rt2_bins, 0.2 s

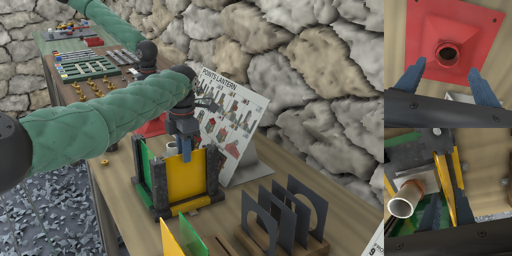R 607 -439 166, -1 0 -100, -2 -100 0, 22. L 726 122 113, 0 0 -100, 100 -1 0, 68. Camera 250 -1220 660, 40 81 -43, 89 -46 -4

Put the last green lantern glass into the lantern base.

0 128 127 139 129 127 129 204 128 128 128 128 128 128 98
